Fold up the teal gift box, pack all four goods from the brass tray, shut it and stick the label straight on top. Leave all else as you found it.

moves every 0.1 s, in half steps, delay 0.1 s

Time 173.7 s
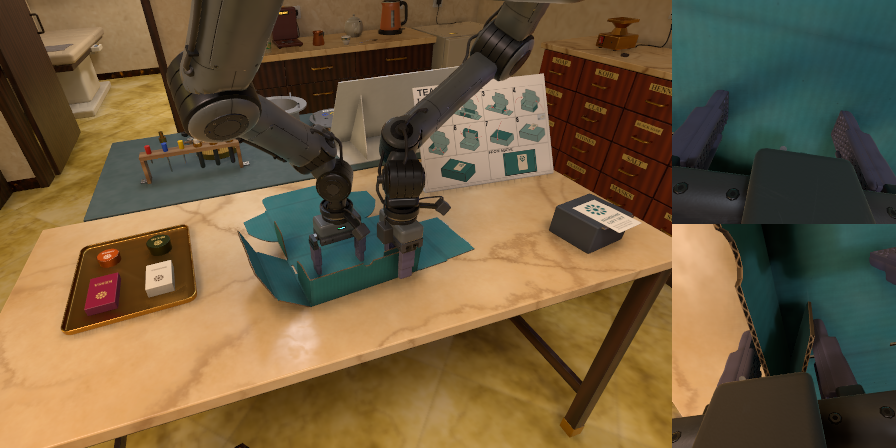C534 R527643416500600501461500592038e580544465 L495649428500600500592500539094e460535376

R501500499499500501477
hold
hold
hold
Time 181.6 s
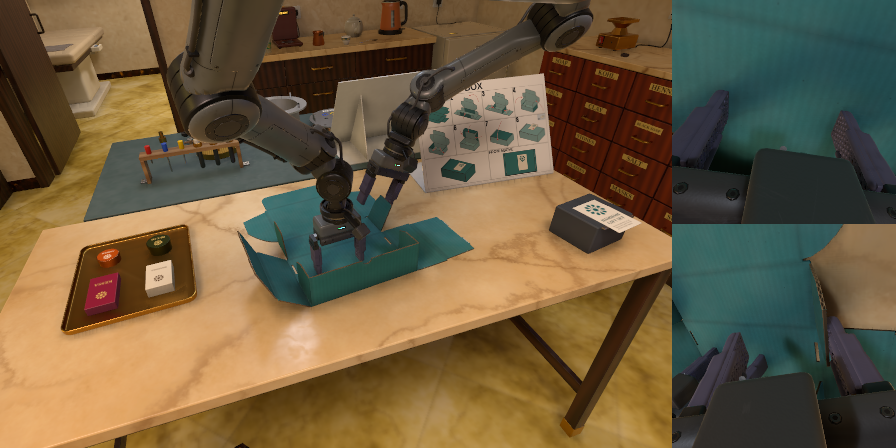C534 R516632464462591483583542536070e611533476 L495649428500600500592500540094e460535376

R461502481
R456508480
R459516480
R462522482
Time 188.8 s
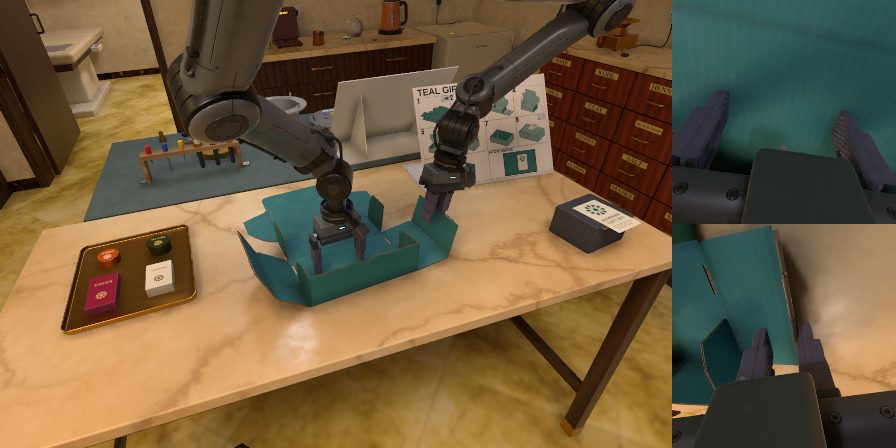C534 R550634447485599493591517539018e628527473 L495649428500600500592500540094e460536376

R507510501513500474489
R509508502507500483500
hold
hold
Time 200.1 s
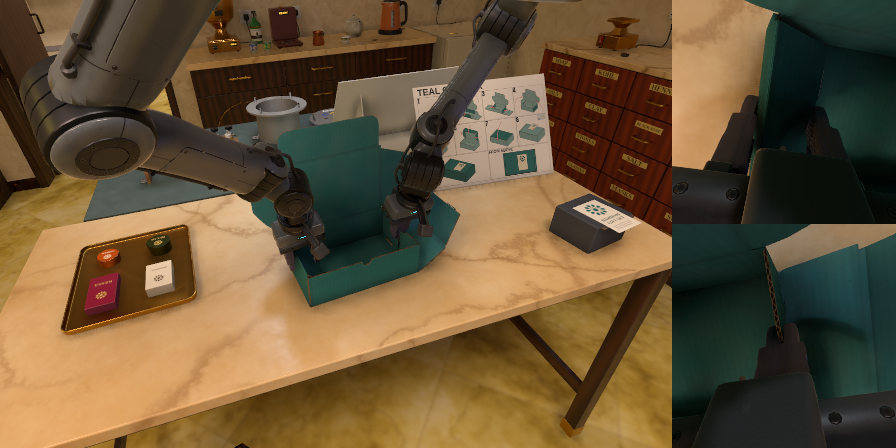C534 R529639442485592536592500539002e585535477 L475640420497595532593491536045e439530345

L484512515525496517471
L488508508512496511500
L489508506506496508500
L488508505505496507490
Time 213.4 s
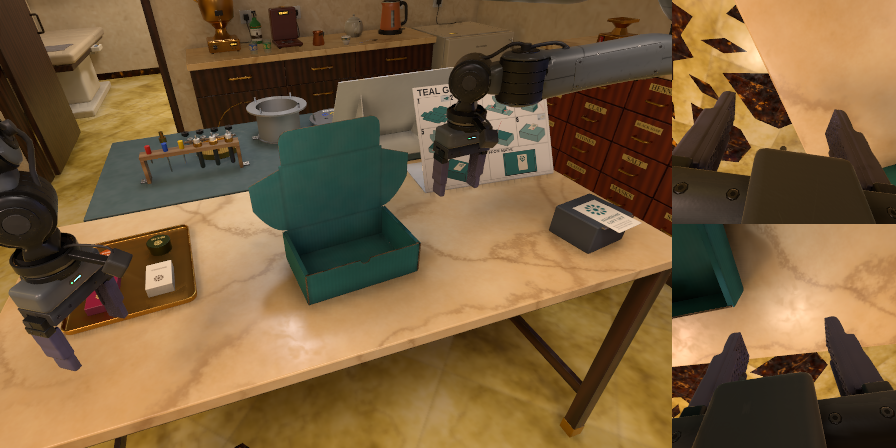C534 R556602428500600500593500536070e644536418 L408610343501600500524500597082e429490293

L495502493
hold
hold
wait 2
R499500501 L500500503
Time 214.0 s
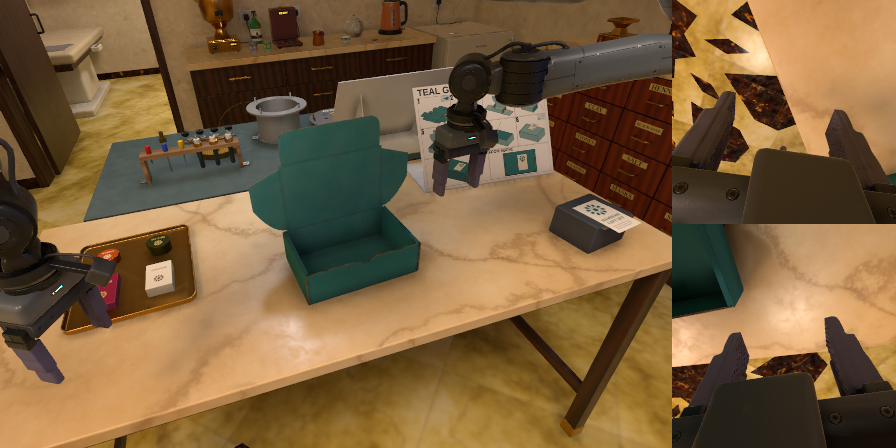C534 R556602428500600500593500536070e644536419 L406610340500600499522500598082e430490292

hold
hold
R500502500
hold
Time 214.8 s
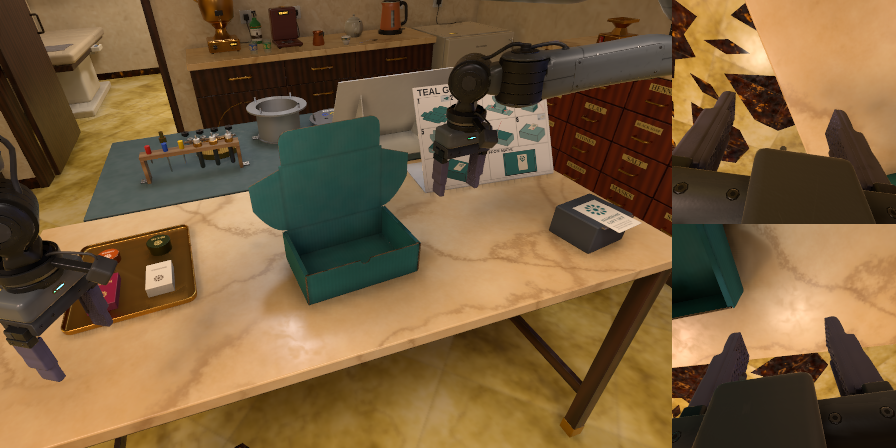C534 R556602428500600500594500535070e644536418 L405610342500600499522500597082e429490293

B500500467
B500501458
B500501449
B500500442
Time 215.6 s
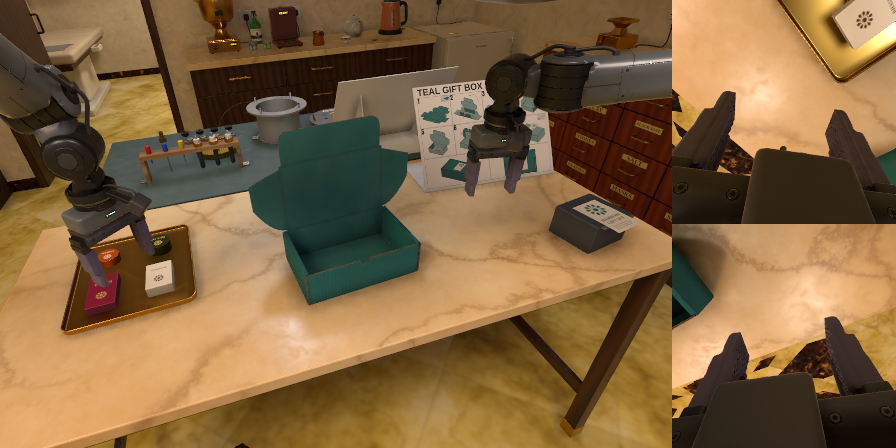C534 R573602424500600500600500504070e653536389 L403610389500600499552500586082e411490331

B500501423
B500501423
B500500425
B500500428
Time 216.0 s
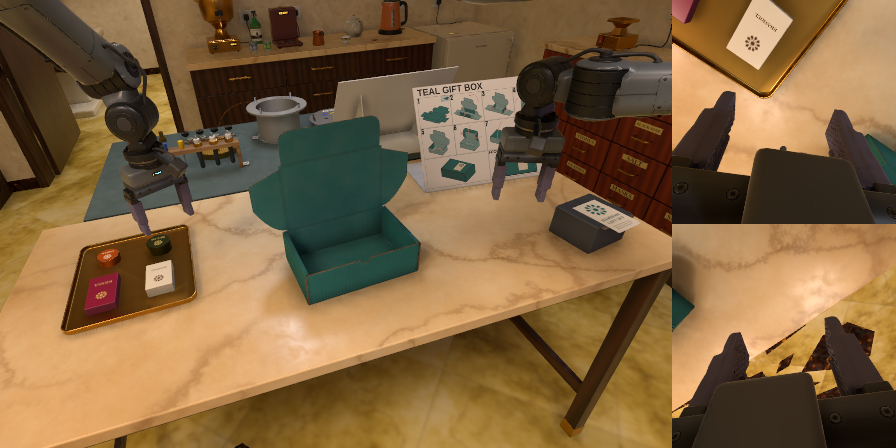C534 R584602417500600500598500480070e654536364 L411610423500600499571500571082e405490365

B500501433
B500501438
B500500445
B500500454
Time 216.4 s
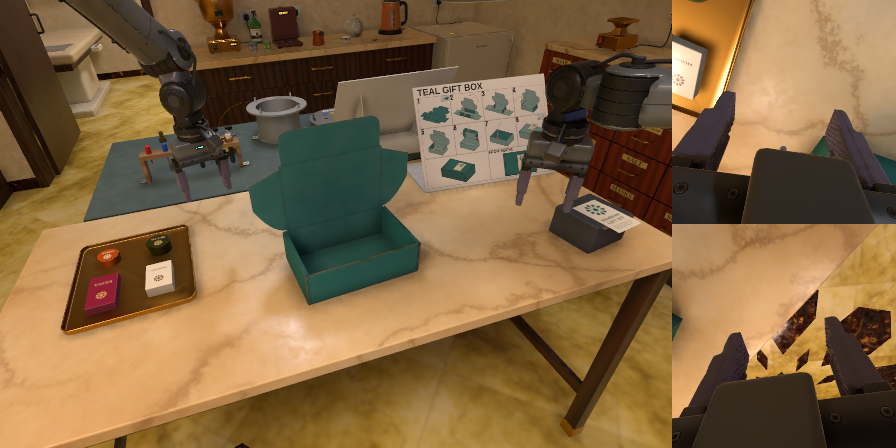C534 R592602409499600500592500461070e649536342 L424610450500600499583501555082e407490396

B500501463
B500501472
B500500482
L500502500501500499500
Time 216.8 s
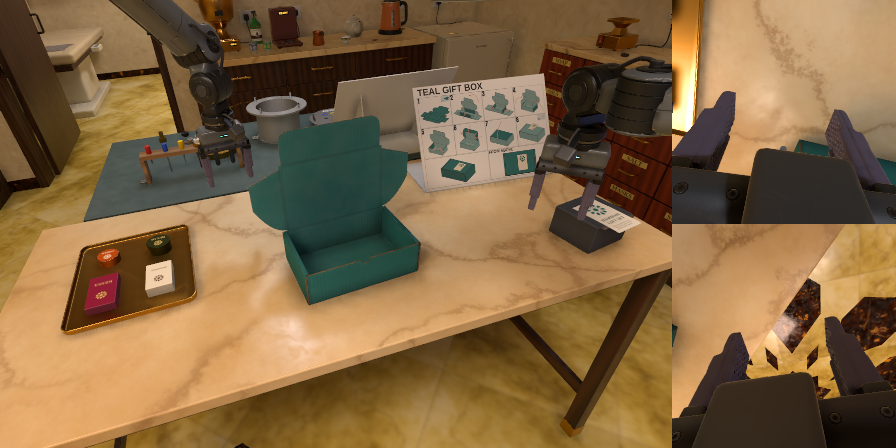C534 R596602404500600500587500451070e645536330 L432610463500600499589501546082e411490413

hold
hold
hold
hold
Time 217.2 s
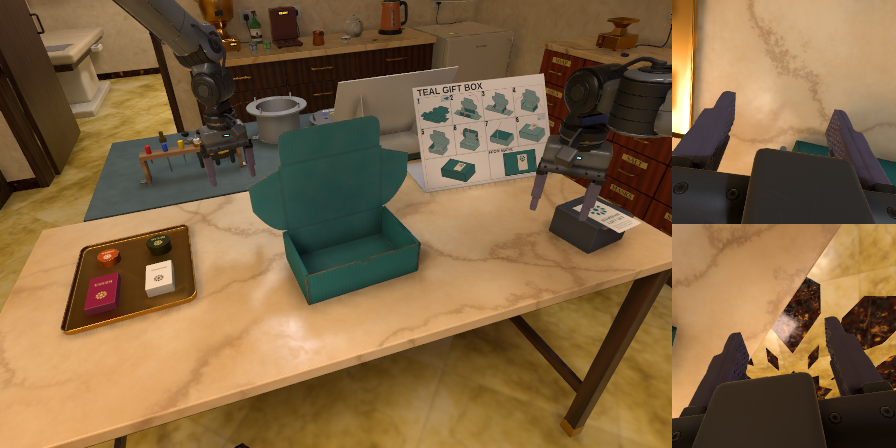C534 R596602404500600500587500451070e645536329 L433610464500600500589500545082e411490415

hold
hold
R500510500e500510500 L500510500e500510500
R500524500e500524500 L500524500e500524500
R500538500e500536500 L501538499e500536500
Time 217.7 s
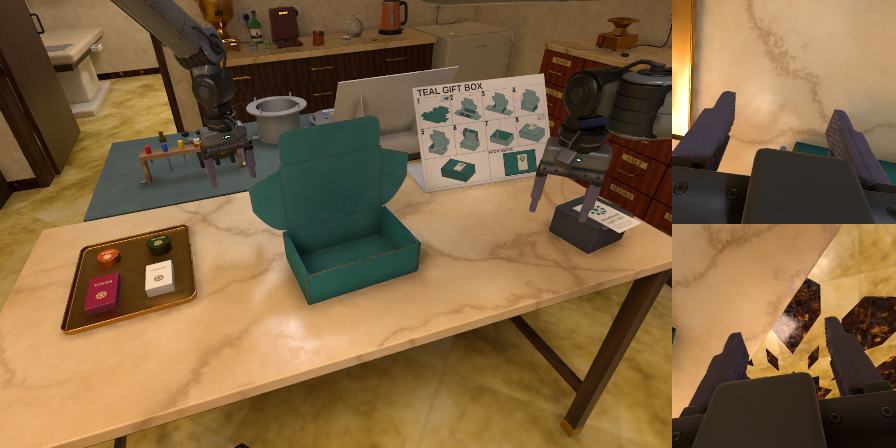C534 R596604404500600500587500451070e645537329 L433612464500600500589500545082e411491415

R500542500e499540499 L500542500e500542500
R500538500e501540501 L500538500e499540499
R500524500e504528501 L500524500e499526499
hold
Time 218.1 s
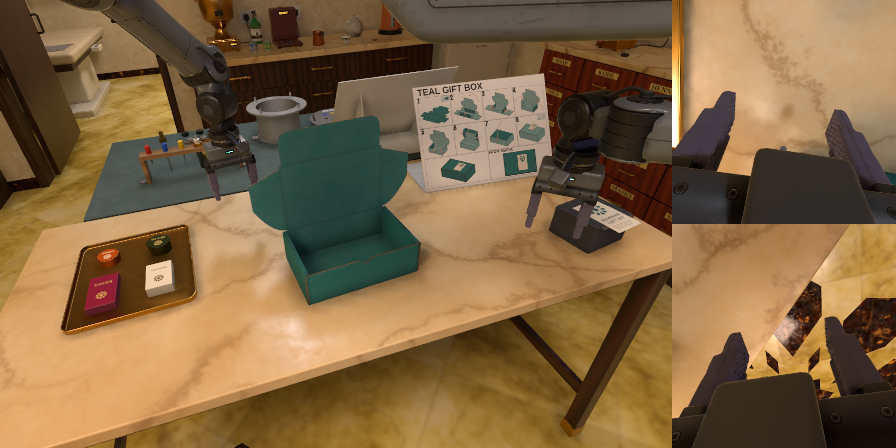C534 R596613404500600500587500451070e645545329 L433621464500600500589500545082e411499415

hold
hold
hold
hold
L467502489503492503500
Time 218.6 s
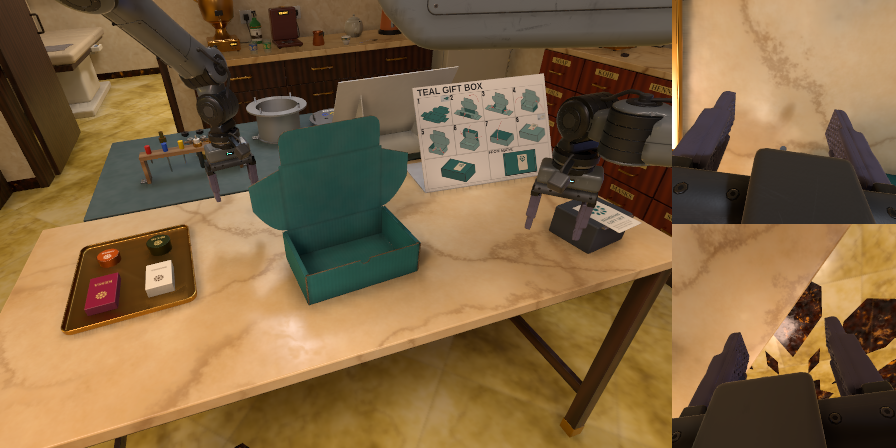C534 R596613404500600500587500451070e645547330 L433621464500600500589500545082e411500415

L431504476506482505500
L401506463507474507500
L386508457510470506500
L380508455512470508500
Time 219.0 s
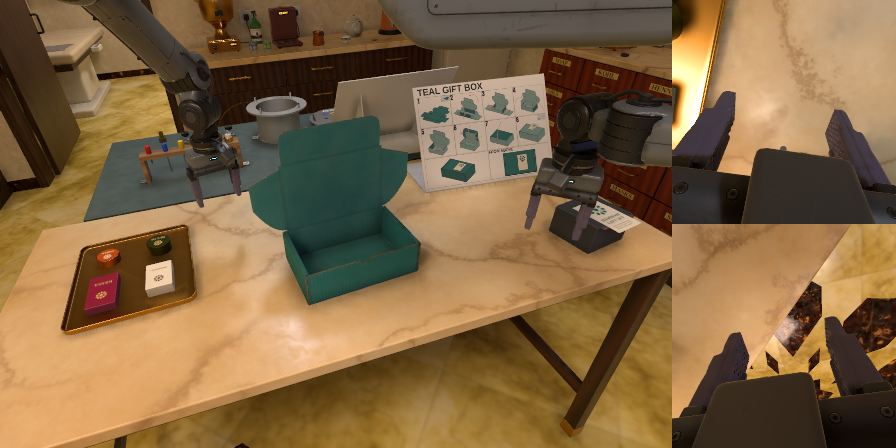C534 R596613404500600500587500451070e645547329 L420622459497600503583501556082e409496410

L380508455510470509500
L386520457509470508500
L399534464509474508500
L441552477506484505500
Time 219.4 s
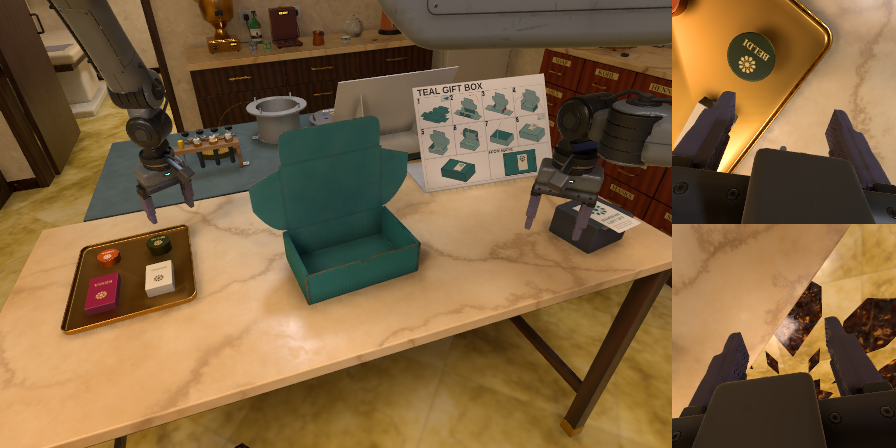C534 R596613404500600500587500451070e645547329 L393625449489599509567500574082e407491404

L481558491
L503540500
hold
hold
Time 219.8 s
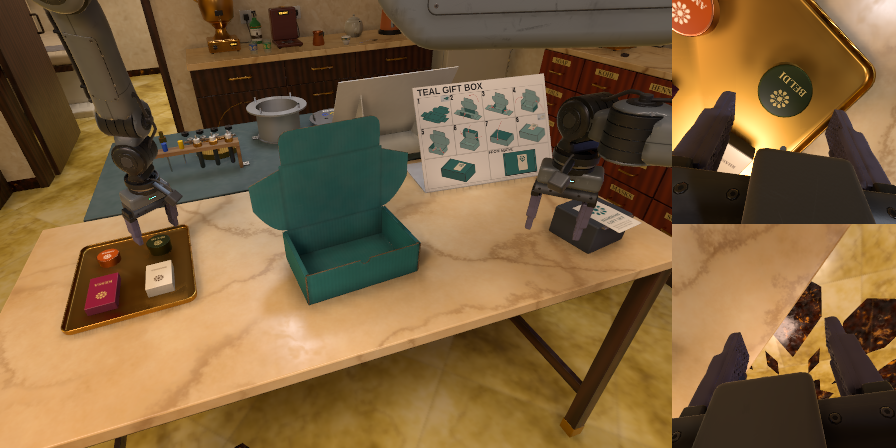C534 R596613404500600500587500451070e645547330 L386635446487598511562500578082e409499406

hold
L501500501
hold
L497516503
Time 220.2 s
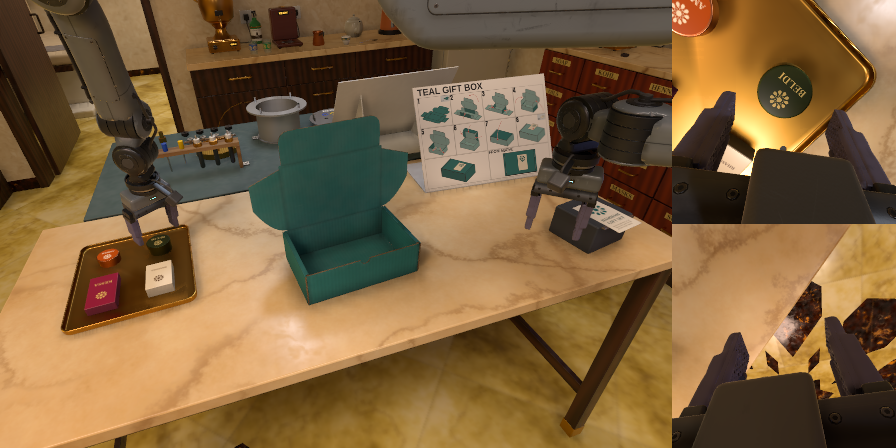C534 R596613404500600500587500451070e645547329 L386635446486598511562500578082e409499406

L493542507
L495556509
L493550507
L495532503
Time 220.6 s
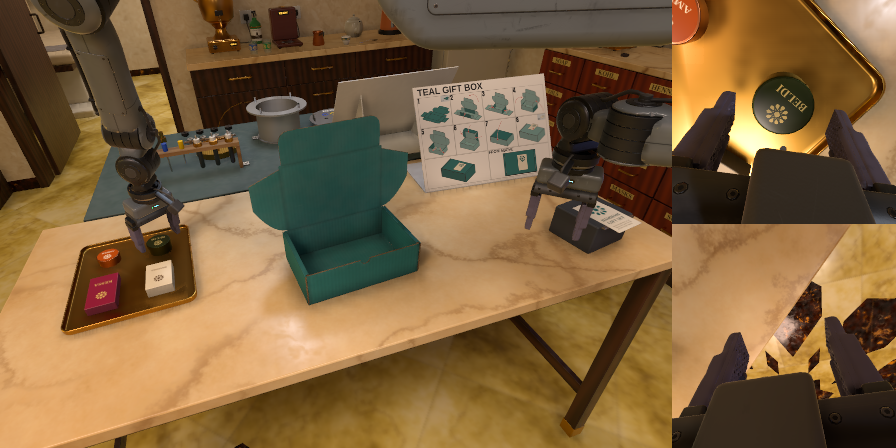C534 R596613404500600500587500451070e645547330 L385643447486598511562500578082e411507409

L497512500
hold
hold
L500500500500500500492
hold
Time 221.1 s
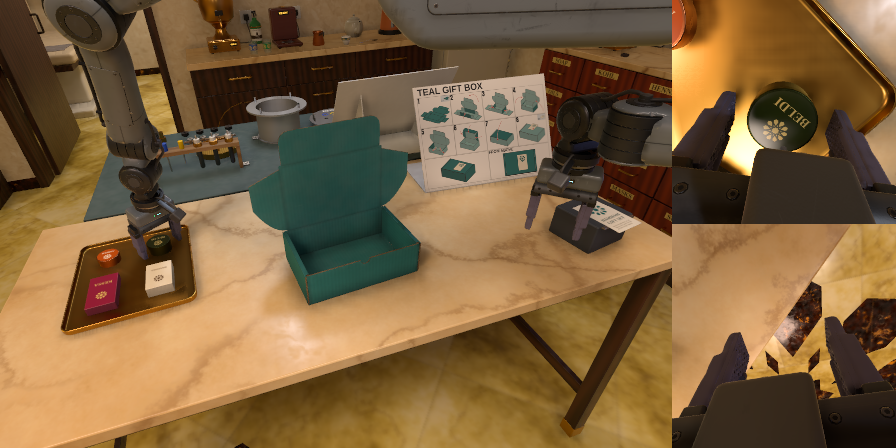C534 R596613404500600500587500451070e645547330 L384647448486598511562500578082e413512410

hold
hold
hold
L500500500500500500492
hold
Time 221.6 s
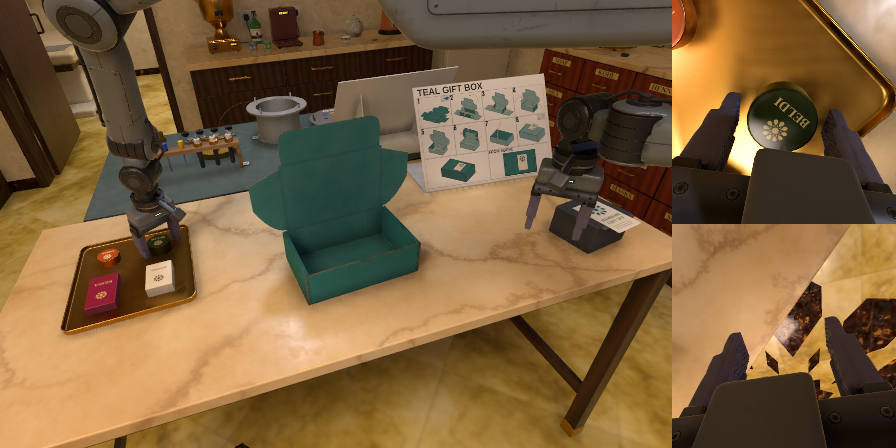C534 R596613404500600500587500451070e645547329 L384647448486598511562500578068e413512410

L500500500500500500492
hold
L500500500500500500492
hold
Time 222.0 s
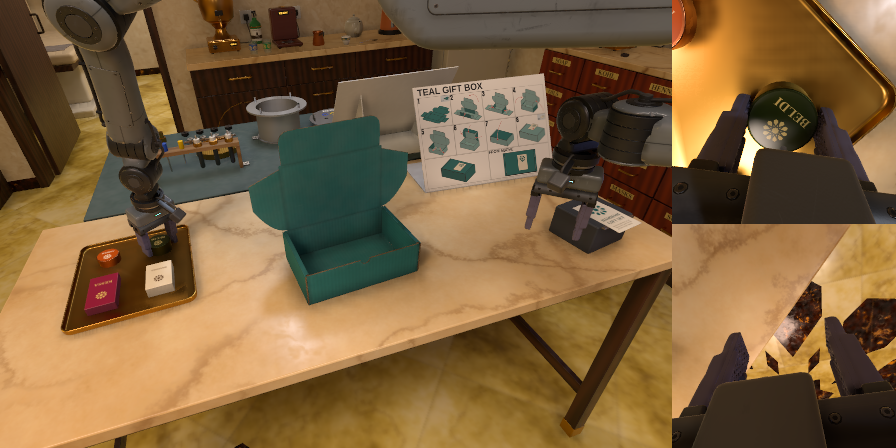C534 R596613404500600500587500451070e645547329 L384647448486598511562500578055e413512410

L500500500500500500492
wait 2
L500468500
L503432497
L516412485500504500500
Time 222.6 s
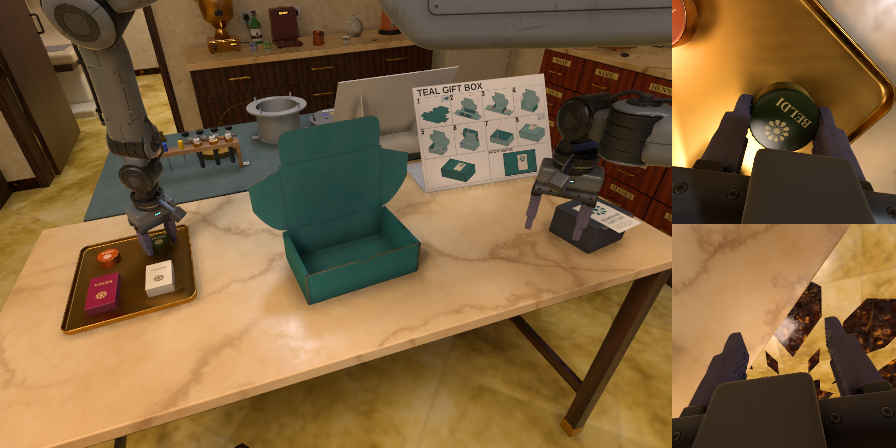C534 R596613404500600500587500451070e645547329 L384645448486598511562500578054e412509409

L541412466499508499500
L569440443499510499500
L589472430501514499500
L600486420501516499500
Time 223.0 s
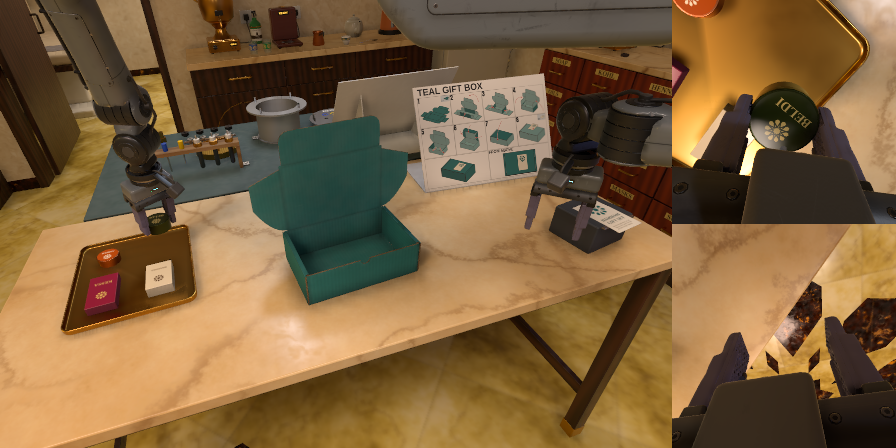C534 R596613404500600500587500451070e645547329 L393627441486598511566501575054e407489402

L599488419500514500500
L596488422500514500500
L597488423499516499500
L597486423499516499500
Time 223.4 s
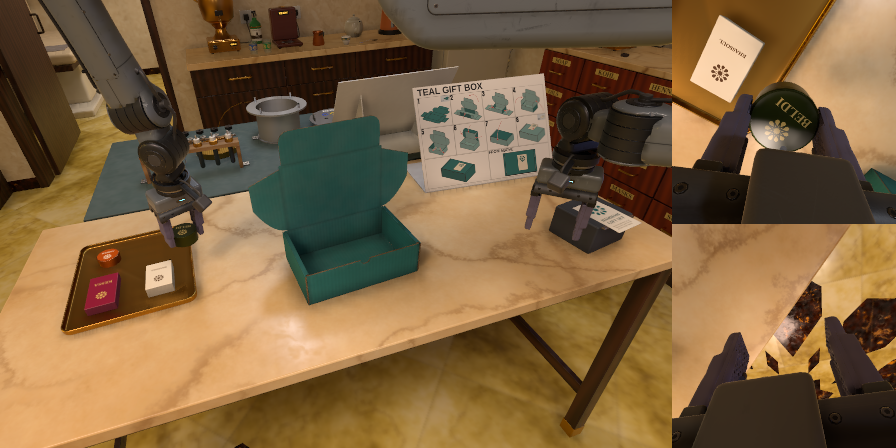C534 R596613404500600500587500451070e645547329 L415624423488598513574500567054e406482399

L600488426500514500500
L607490440501514499500
L615492458501516499500
L621494482500514500500
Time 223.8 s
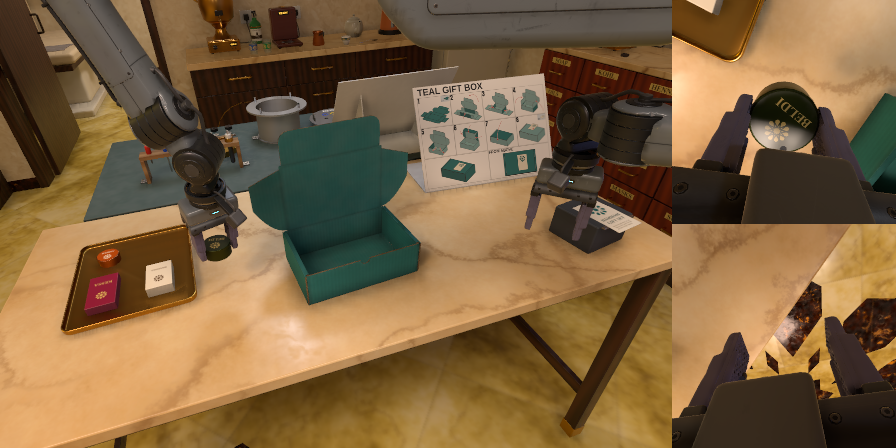C534 R596613404500600500587500451070e645547330 L438621408490598514582500558054e406485399

L625496501500514500500
L624498520500514500500e517580523
L621500530500512500500
L618500535500512500500
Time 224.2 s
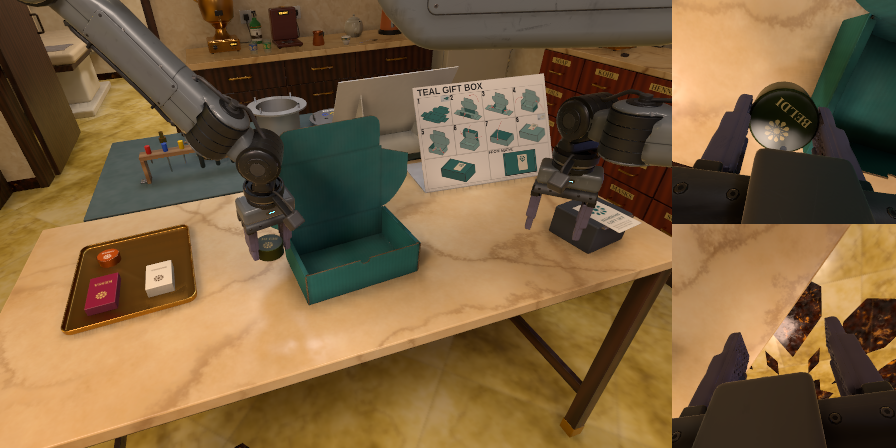C534 R596613404500600500587500451070e645547330 L465620407491598515587500549054e408500401

L615502530499510499500
L604502528499510499500e549596517
L591502524500508500500e552598495
L578506518500508500500e561598482
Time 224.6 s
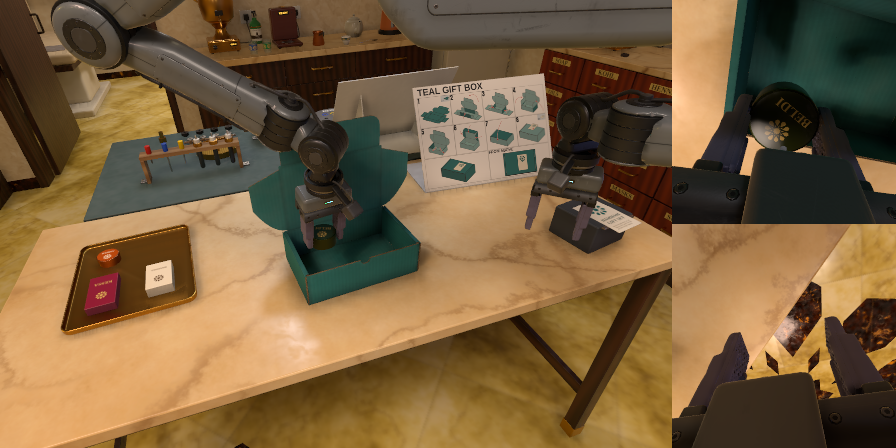C534 R596613404500600500587500451070e645547330 L490621415493599516591500541054e417521408

L559532515e554572502
L540560512499504501500e540542530
L519574506
L504578501
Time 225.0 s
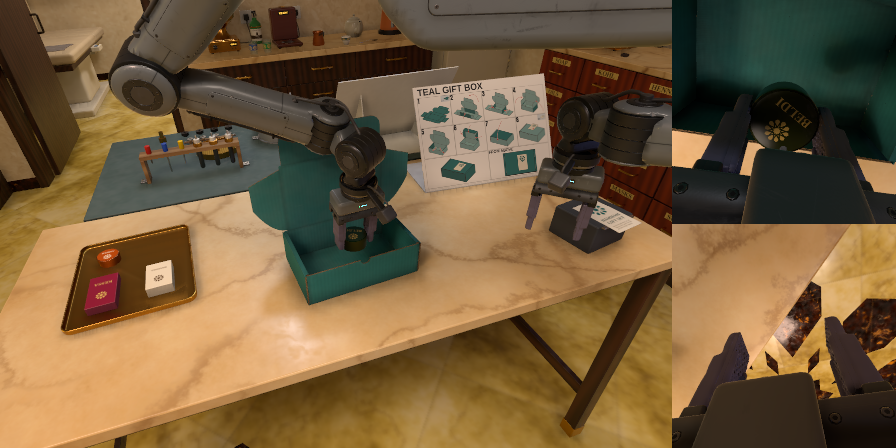C534 R596613404500600500587500451070e645547330 L504628418493598516593500537054e428537409

L499572499
L497560500
L499542501
L500528500e512506513
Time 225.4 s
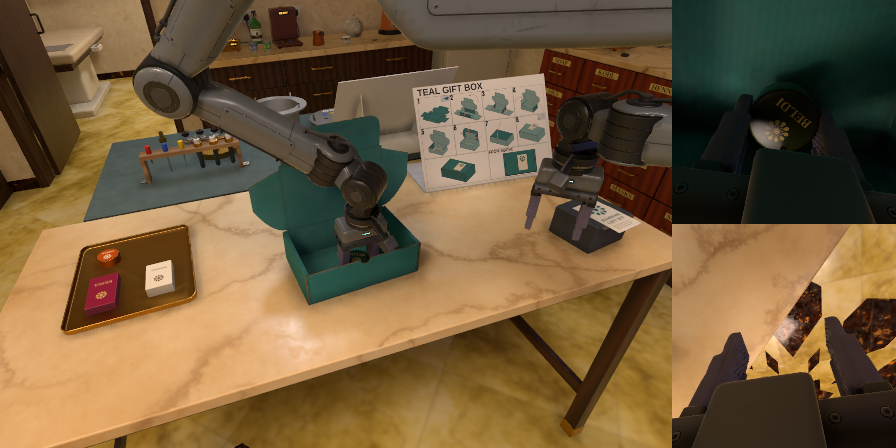C534 R596613404500600500587500451070e645547330 L505644419493599516593500537054e433540415

L500514497e506502511
Le500500503
hold
hold
L500500500500500500510
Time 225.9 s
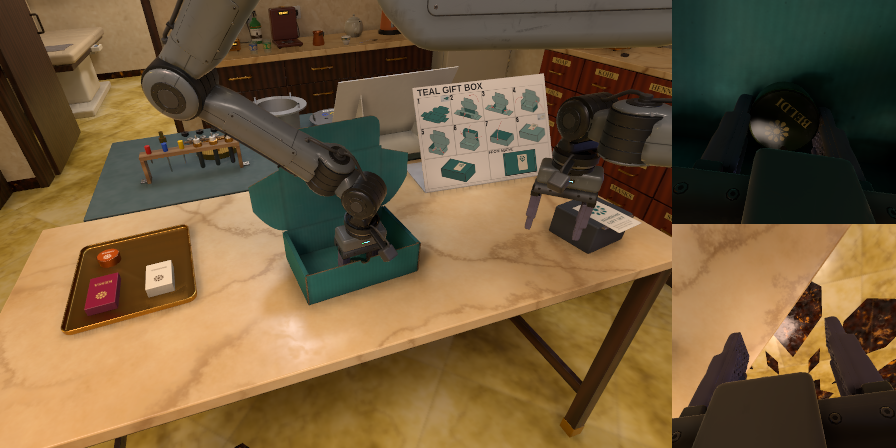C534 R596613404500600500587500451070e645547330 L505647419494599516593500537054e435541416

L500500500500500500509
hold
hold
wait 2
L500484500
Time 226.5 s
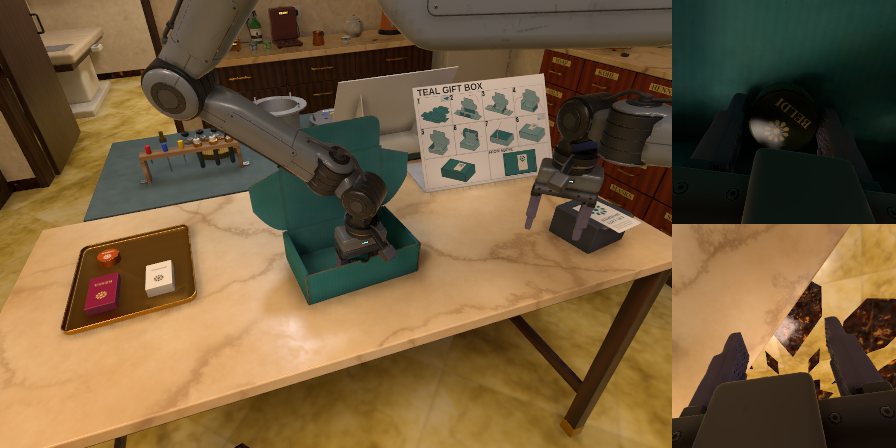C534 R596613404500600500587500451070e645547330 L505647419493599516593500537063e435541416

L500452500
L497424500
L496410499
L490410496500498500513e469482462
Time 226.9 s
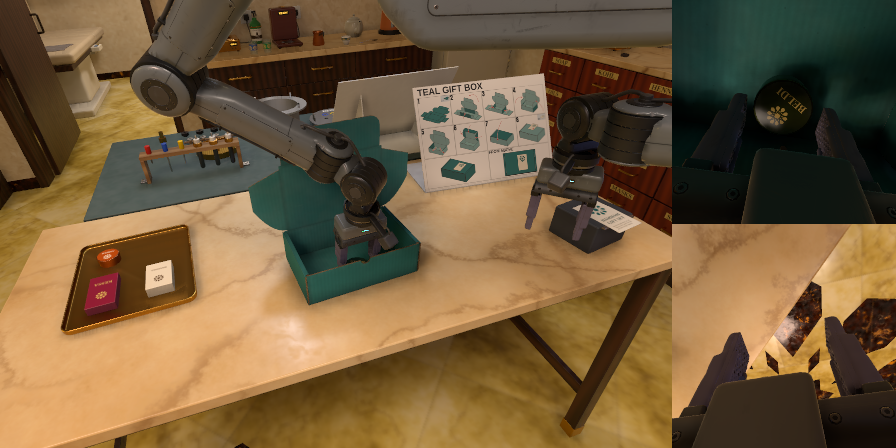C534 R596613404500600500587500451070e645547330 L505638419494599516593500537063e431538414

L454434489501496501500
L417462479503494503500
L402480475503492503500
L405490474503490503500
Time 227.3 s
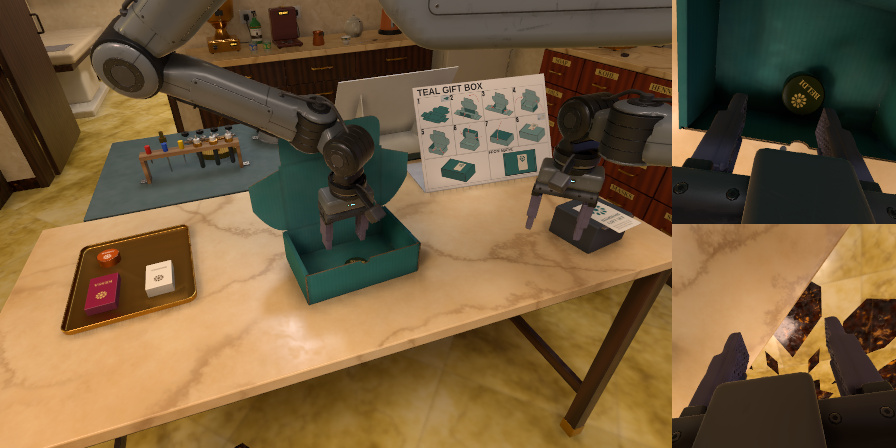C534 R596613404500600500587500451070e645547329 L495623416493598517592500539068e421526410

L408496474504490501500e464428484
L396496472504488501500
L382496473504488504500
L378496472504488504500
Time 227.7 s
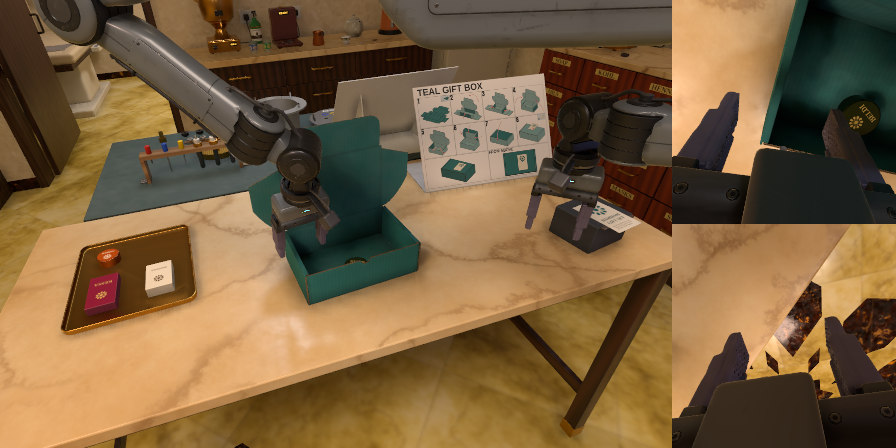C534 R596613404500600500587500451070e645546329 L473621409490598518589501546076e411508406

L378496477506488502500
L376498489506488502500
L377500503504488504500
L378502520504486504500
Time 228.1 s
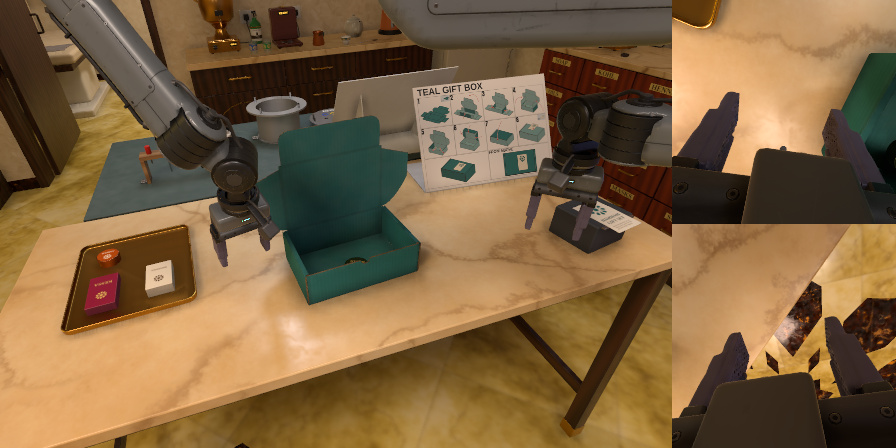C534 R596613404500600500587500451070e645546329 L446621404485597521584501554076e406492399

L380504530503486503500
L382506540503488503500
L384506547504488504500
L384504547504486504500
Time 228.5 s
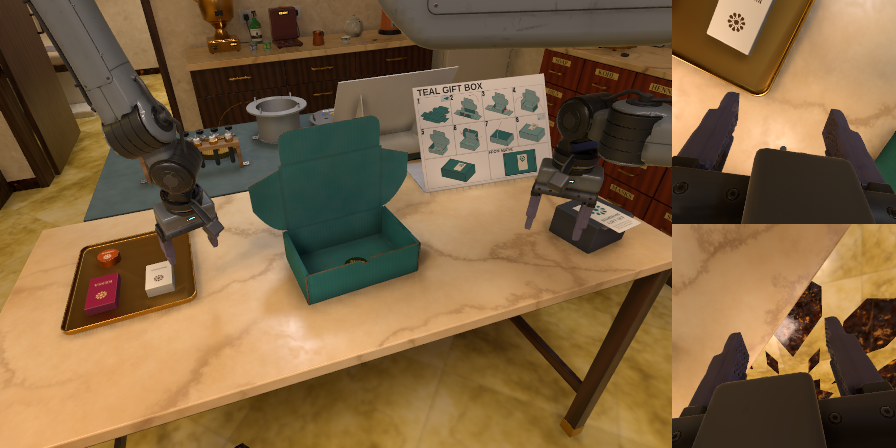C534 R596613404500600500587500451070e645546329 L419622410481596522578501562076e405482396

L384504547503486503500
L384504547504488504500
L385504545504488504500
L385506545503486503500
